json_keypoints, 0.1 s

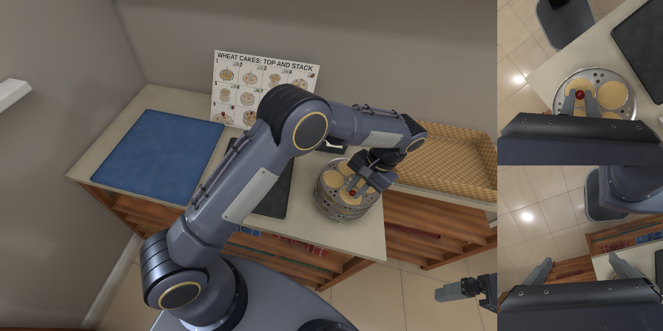R 243 -315 266, 0 0 -100, 0 100 0, 110. L 476 -92 149, -15 9 -98, 48 88 0, 18. Base. Head 27 54. Camera 37 32 739, 52 27 -81, 45 -89 0
{"right": {"points": [243.4, -315.7, 385.8, 243.1, -380.5, 265.7, 243.1, -250.5, 265.9]}, "left": {"points": [494.0, -102.6, 267.1, 484.8, -75.7, 149.0, 466.6, -108.9, 148.9]}, "base": [0.0, 0.0, 0.000], "head": [0.471, 0.942]}

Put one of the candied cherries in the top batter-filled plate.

{"right": {"points": [243.4, -315.6, 385.8, 243.2, -380.5, 265.7, 243.2, -250.5, 265.8]}, "left": {"points": [495.0, -103.6, 259.3, 485.4, -77.3, 141.2, 467.9, -109.2, 141.1]}}
